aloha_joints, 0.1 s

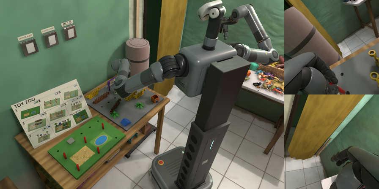R joints -28 68 66 122 -105 98 -156, 360 -451 485, 0 -1 -100, 92 -39 0, 96, tips 17 -13 122, 29 106 123, 6 107 125, -18 107 121. L joints 27 49 -35 90 74 -54 -34, 597 228 122, 1 0 -100, -56 83 0, 2, tips 18 -36 123, 24 -53 124, 6 -56 125, -13 -42 57. Torso joints 754. Base. Camera -659 781 1107, 67 -38 -64, -47 -88 3
[0.463, 0.852, -0.608, 1.564, 1.296, -0.946, -0.589, 0.02, 0.018, -0.036, 0.123, 0.024, -0.053, 0.124, 0.006, -0.056, 0.125, -0.013, -0.042, 0.057, -0.496, 1.193, 1.152, 2.129, -1.832, 1.705, -2.726, 1.00, 0.017, -0.013, 0.122, 0.029, 0.106, 0.123, 0.006, 0.107, 0.125, -0.018, 0.107, 0.121, 0.754, 0.000, 0.000, 0.000]

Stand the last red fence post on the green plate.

[0.311, 0.979, -0.535, 1.781, 1.220, -0.911, -0.392, 0.00, 0.017, -0.047, 0.120, 0.024, -0.050, 0.123, 0.006, -0.049, 0.122, -0.013, -0.042, 0.056, -0.496, 1.192, 1.155, 2.132, -1.831, 1.707, -2.725, 1.00, 0.017, -0.013, 0.122, 0.029, 0.106, 0.124, 0.006, 0.107, 0.125, -0.018, 0.107, 0.121, 0.754, 0.000, 0.000, 0.000]
